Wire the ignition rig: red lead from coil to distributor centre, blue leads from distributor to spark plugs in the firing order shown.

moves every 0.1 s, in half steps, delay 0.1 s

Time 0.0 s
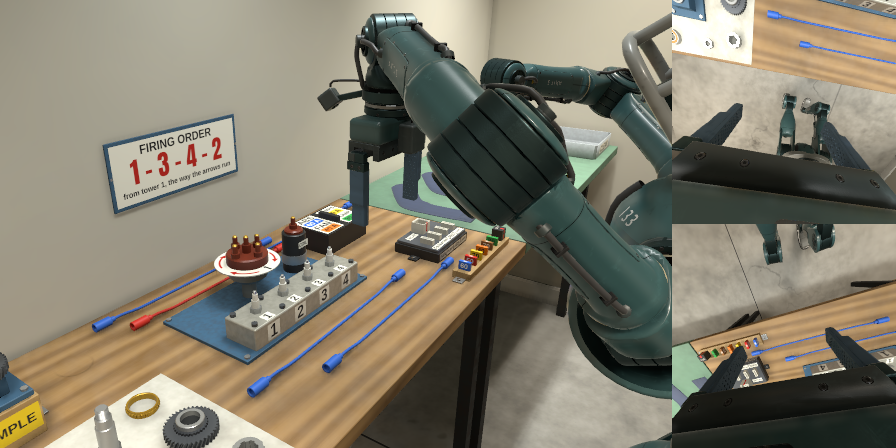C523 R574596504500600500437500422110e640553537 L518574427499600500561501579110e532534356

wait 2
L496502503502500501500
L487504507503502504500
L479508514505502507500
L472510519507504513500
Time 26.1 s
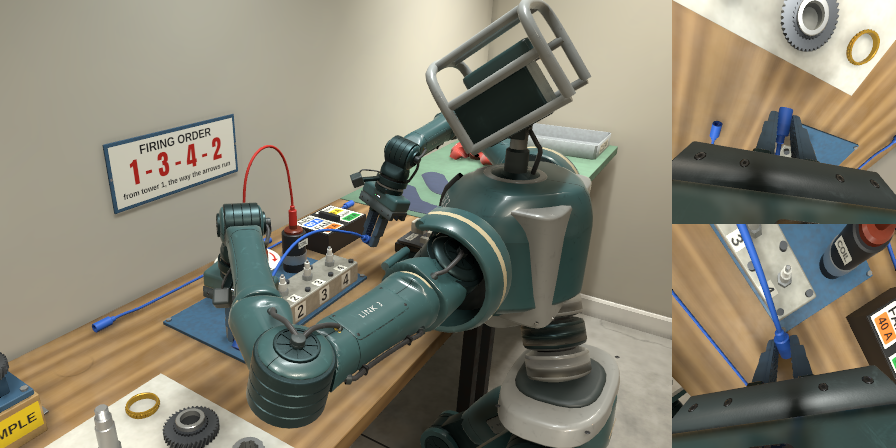C523 R517636540467594498446482582018e584579597 L462638446493599511408489537018e490598370

R430466499482514529500e496504498 L519484510531492489500
R428466495482514529500 L523486512531492489500
R424464493484514530500 L526488519530492487500e529534484
R423464490484514530500 L527488526530492487500
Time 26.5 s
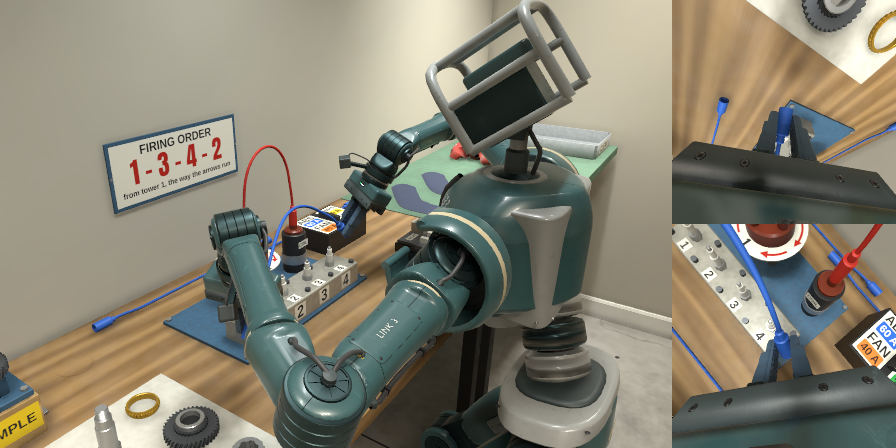C523 R502629539447584491459483590018e584580597 L466635448499594533405489528018e498604365

R423466483484514530500 L527486535531492489500
R424466477484514530500 L529486543531492489500
R425466471484514530500 L527484555532492488500
R427468467484514530500 L524482565532492488500
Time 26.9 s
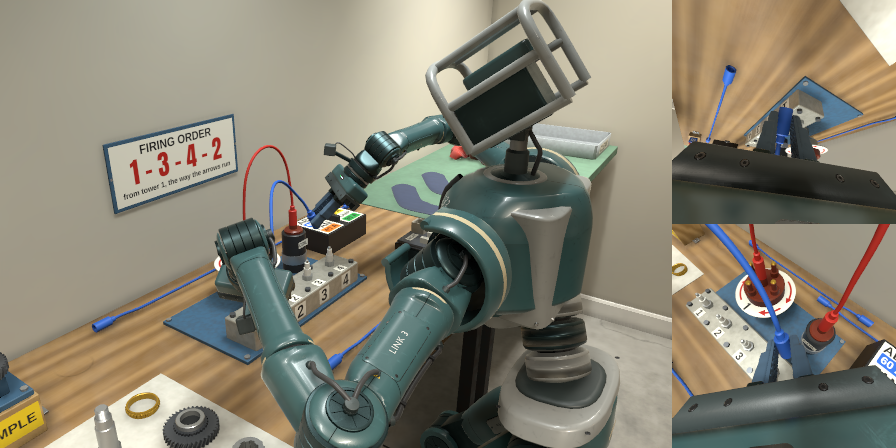C523 R485622535429569489472487595018e576583595 L472632456504584554402492520018e502609363

R433472464484514530500e448518479 L518480576531492489500
R440474460484514530500 L511478585531492489500
R448478462484514530500 L502474597531492489500
R451482469483514527500 L495472602531494489500
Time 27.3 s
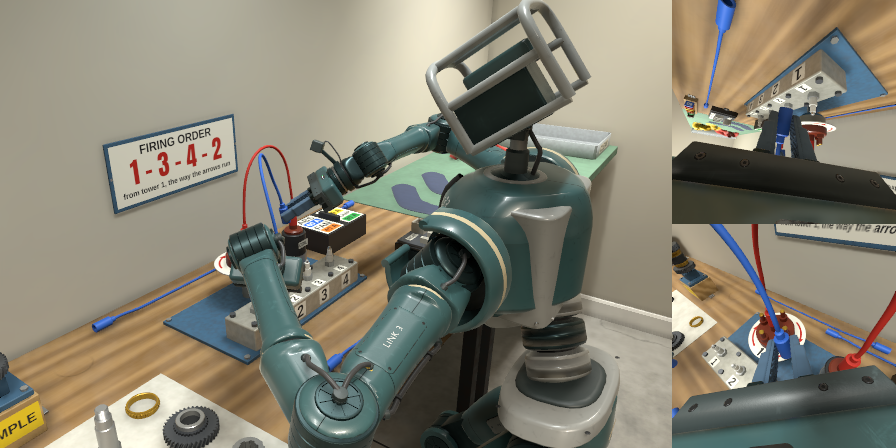C523 R470615528414551490485494599018e565587591 L476627472507569572401496513018e499606364

R456486490488508518500 L489474601520496493500
R460492510 L484480589508498498500e434434560
R464506524 L485500569e448446554
R472518526 L487516545e466466541
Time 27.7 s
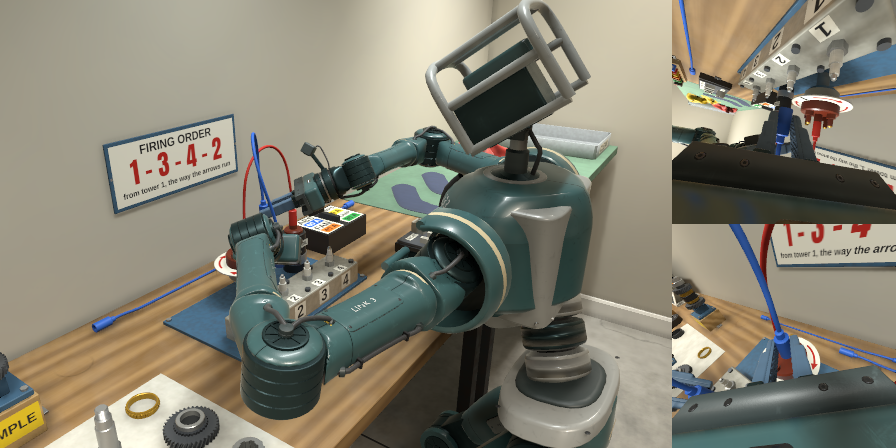C523 R460613525408538492491501600018e558594587 L474622493508557582400500509018e485594375

R484516516 L490516522
L496506507
R502502501
hold
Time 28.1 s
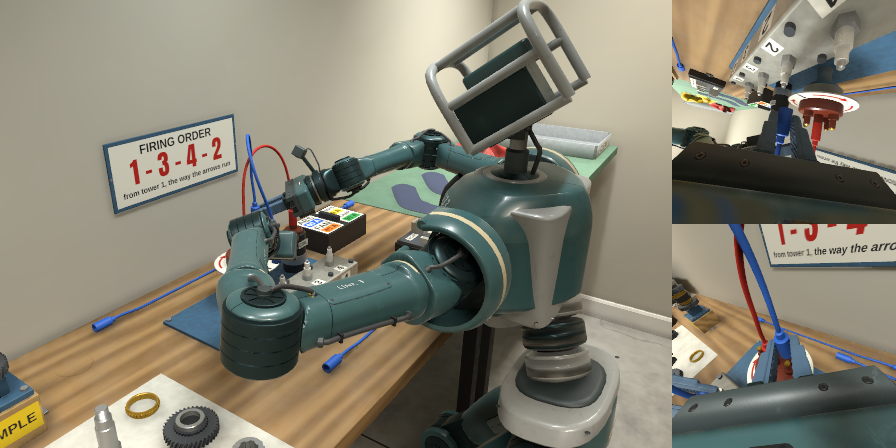C523 R456615528408538491491501600018e558596587 L472625499507557582400500509018e481590380

hold
hold
R500510496501502503500 L509516500
R500522491 L515530501
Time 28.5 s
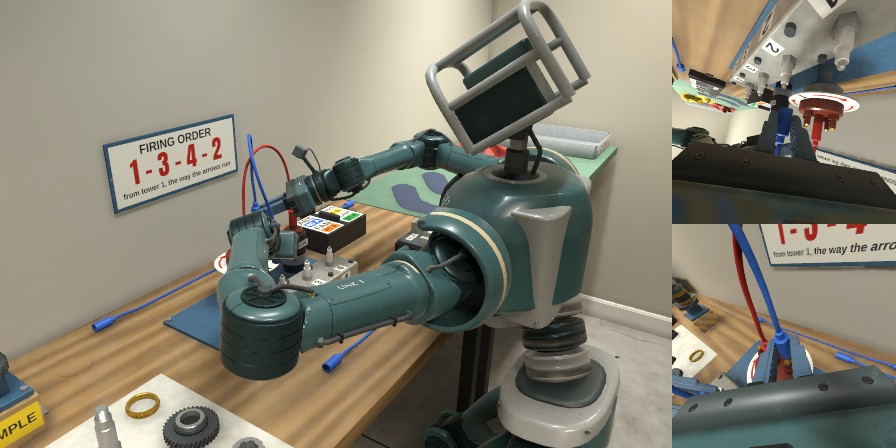C523 R457616528408538492491500600018e558596588 L472625499507557582400500509018e481590380

R499528493501502503500e495516497 L511532501
R499526497 L504528500
R498528499 L502530501500502500500
R500532500 L500534500
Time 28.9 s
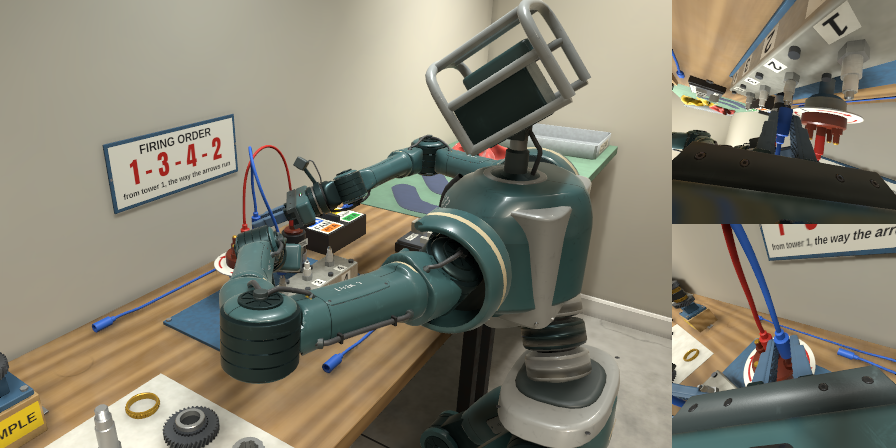C523 R457621527407536493493500600018e557599587 L474632499507557582400500509018e480591380

R500536500501500498500 L498536499497500501500
R499538502500500496500 L498536499
R499540502499500493500 L497544501491500500500e489510512
R499546502499500488500 L497552501488500498500e487512516
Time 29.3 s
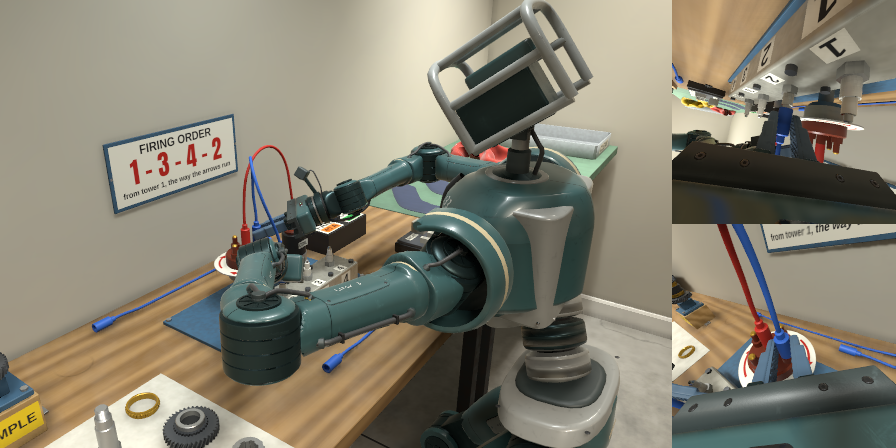C523 R457627527407536493492499600018e557604587 L474635499507555583400498509018e480592381

R499542502 L497550501
hold
hold
hold
R499528502500500491500 L497532501490500497500
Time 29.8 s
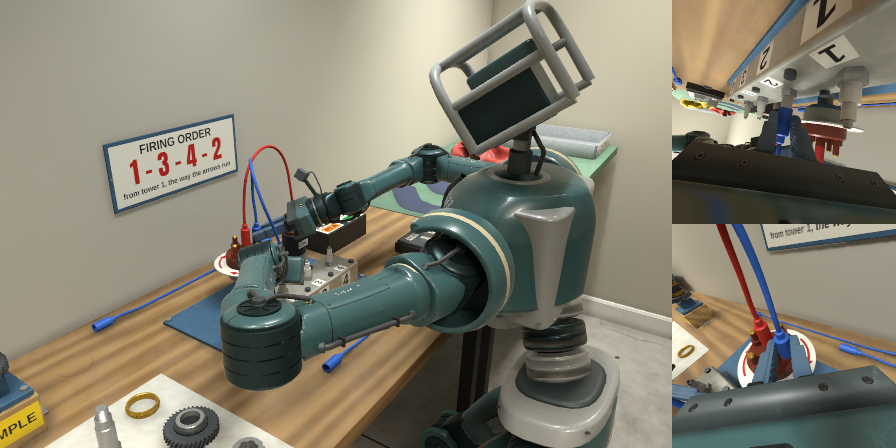C523 R457627527407536493492499600018e557605586 L474636499506556583400498509018e480594381

R499516502499500493500 L498518499493500496500
R499506502500500496500e503488504 L498506499495500497500
R501498503501500498500e500488500 L498498499496500498500
R501496503e502494501 L498496499
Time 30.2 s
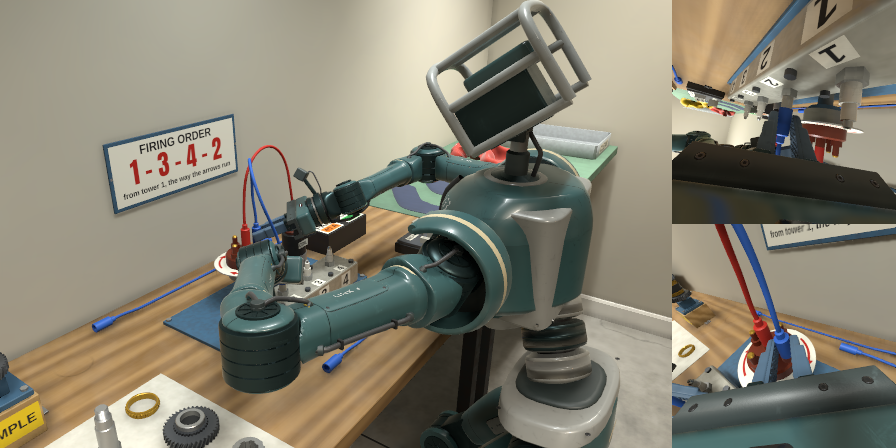C523 R456627527407536493492500600018e557604587 L474636499507556582400499509018e480595381

R501494503500502500500e500496500
Re500498500 L498496499500500500500
hold
hold
R501496503501500503510 L498496499502500501510
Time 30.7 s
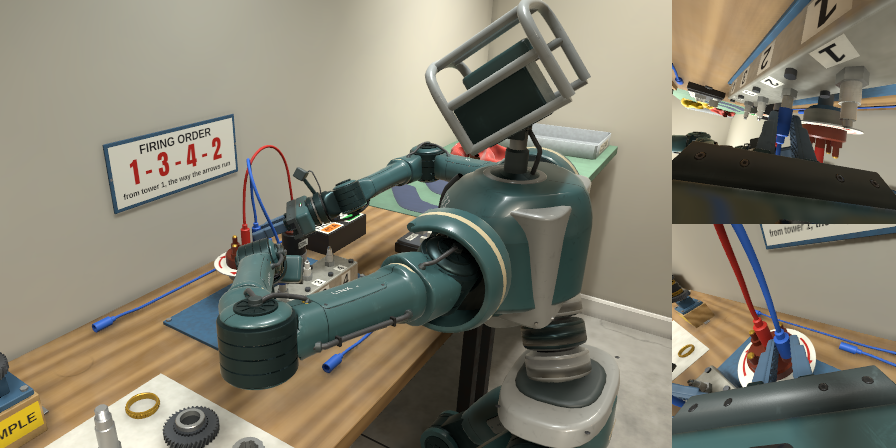C523 R456627527407537493492500600018e557603587 L474636499508557582400500510018e480594381

R501496503501500503509 L498496499502500501509
hold
R501500498
R504500500501500498500 L500498496
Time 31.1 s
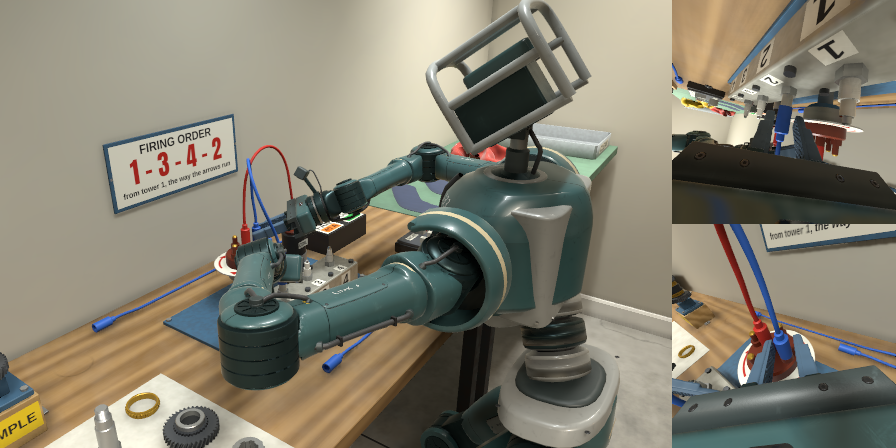C523 R457626527407536493492499600027e558604587 L474636499507556582400499510027e480594381

R526494503504498493500 L497486476498500499500
R551486512507496488500 L491472454497500501500
R573484526512492482500 L480464432494502503500
R583490540518490476500e568430534 L469466419488504505500
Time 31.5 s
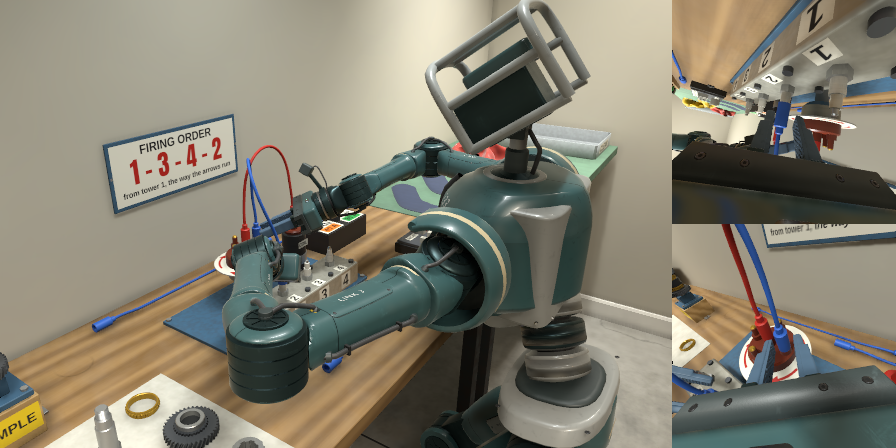C523 R462624528409541493491497600027e561600589 L473633494507557582400499509027e484596376

R580498555520488472500e577426530 L453472415481506506500
R570504568519488469503e580438525 L439482415475506509513
R560510578519488469500e577458521 L435494424471508512500
R553512583519488469500e568466514 L434500432467510511500
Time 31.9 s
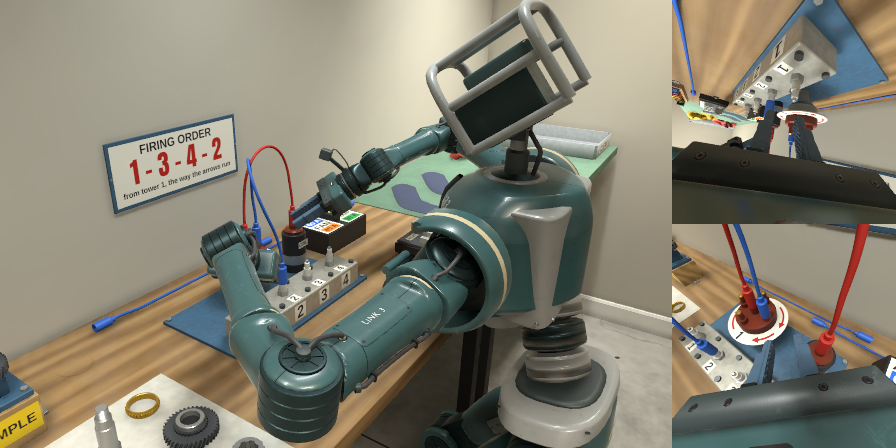C523 R479623540419558492481487597030e577586596 L464627476507568573401496513032e492600369

R545516588519488469500 L437504443466510513500
R539516592521488470500 L441506450465508515500
R537518595521488470500 L446508453463508514500
R534518600521488470500 L450508454466508513500
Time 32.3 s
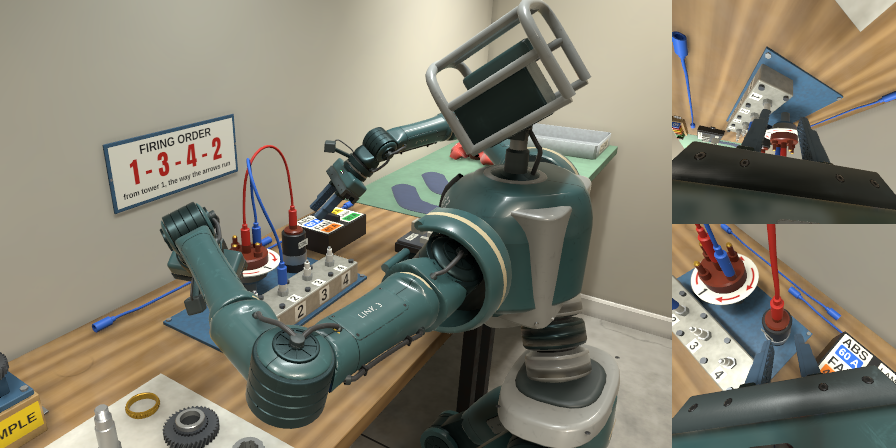C523 R489626559435576495469478592030e590581599 L450627463505584554403491522040e488597372

R530518605519488469500 L454508455466508513500
R527518606519488469500e509496500 L459506455466510513500
R526518607520488472500e501494498 L462504457466510513500
R523514608519488474500 L463504455466508513500
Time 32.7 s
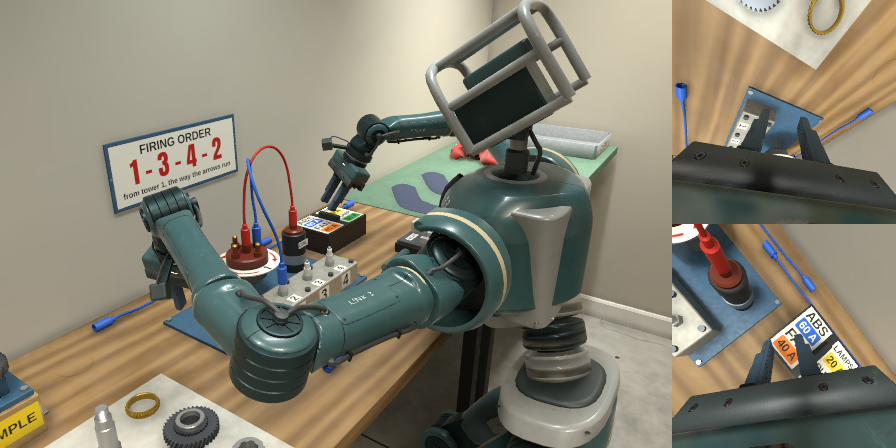C523 R496630581453588502455474586030e594581600 L440629452499595531406489531040e484593377

R521514607519488474500 L465504456466508513500
R521514607519490474500 L466504454466510513500e490482515
R520514611519490474500 L467502452466510513500e494480511
R518512610518490476500 L469498452466508513500e495486509
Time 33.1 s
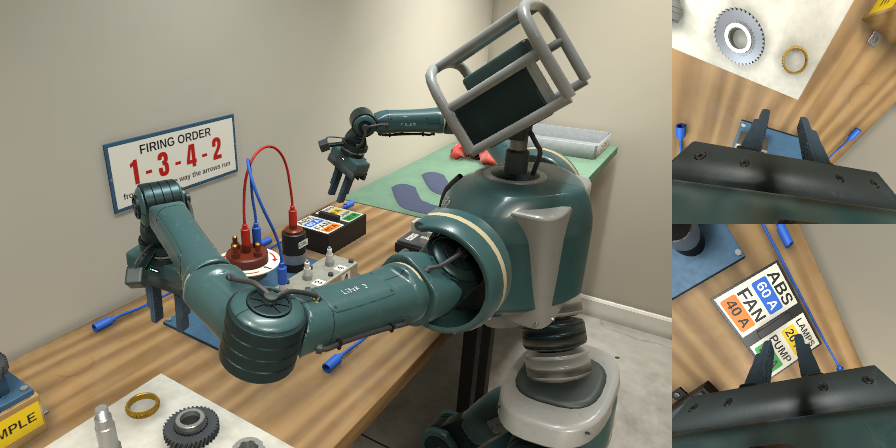C523 R501633605471595511443474578030e592581599 L433629442491599506409489540040e481590380

R519514608518490476500 L469498452466508513500
R518514610518490476500 L469498452466508513500
R518514610518490476500 L470496450467510514500
R516516609518490476500 L470496447467510514500
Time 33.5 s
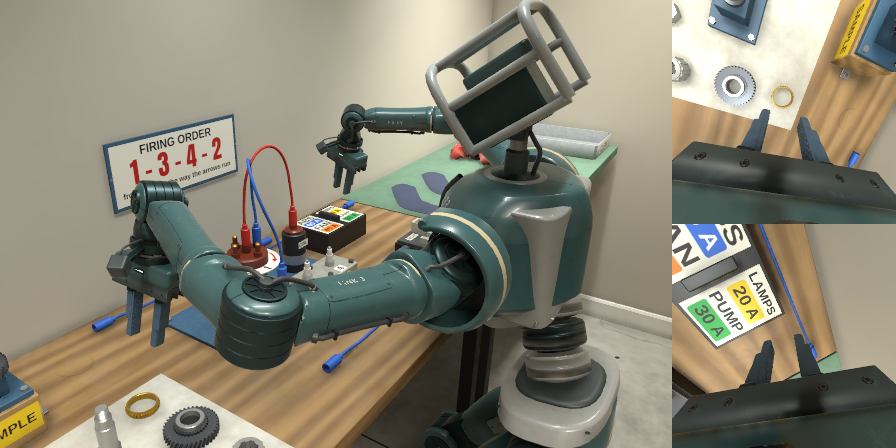C523 R505636629488597522432476570030e584582598 L426629432481596481413492549040e480587382

R514520603518490476500 L470494447467508511500
R514526596520490476500 L469492449468508512500
R510530569518490480500 L472492455474506511500
R505530541513492484500 L477494463480504507500
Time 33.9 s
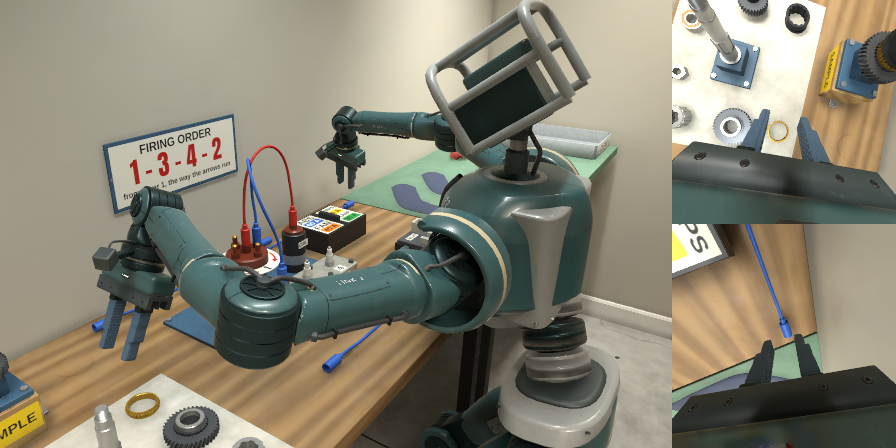C523 R509641651504594533423482562030e571587594 L419627420470587460417497556040e480588382

R501520519507496490500 L486496479488502505500
R499508506
hold
R500500500
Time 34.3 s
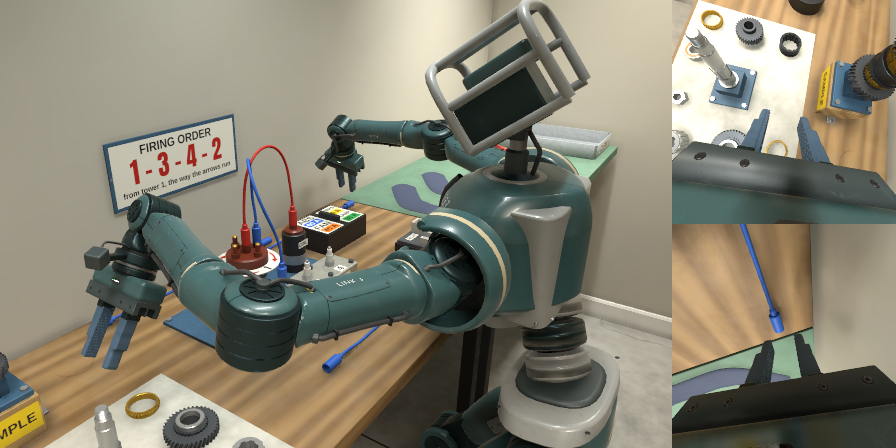C523 R510645657510592539420485558030e565590591 L416626415466581453418500558040e480588382

R500506500 L500500500
R503534506
R508564511
R507570508
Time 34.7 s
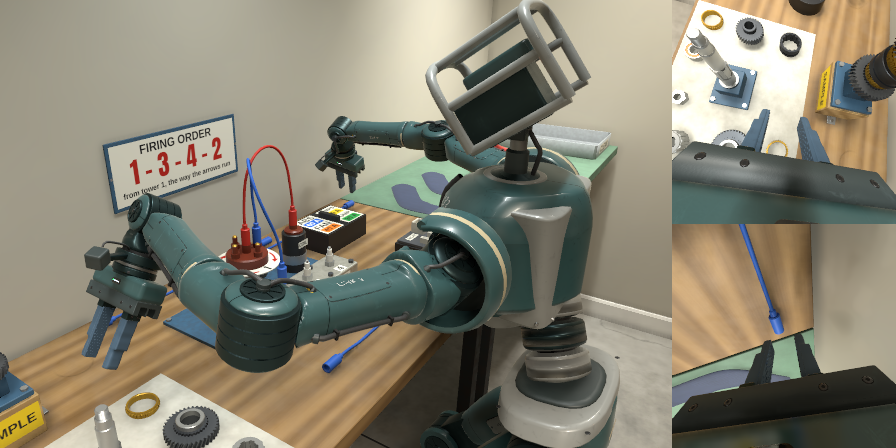C523 R510647657510592539420484558030e565592592 L416626415466582453418500558040e480588382

R503556504
R499532502
R499514502
R500504500
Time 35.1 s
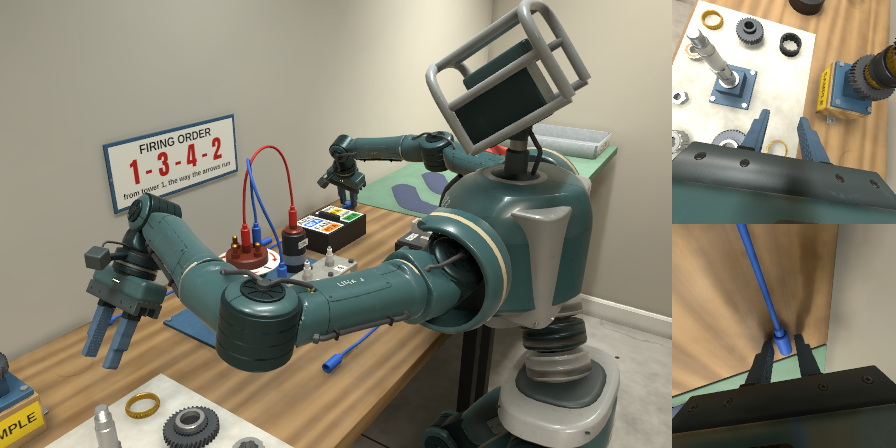C523 R511659658510592539420484558030e564598592 L416626415466582453418500558040e480588382

hold
hold
R500504500500500500470
R499506502
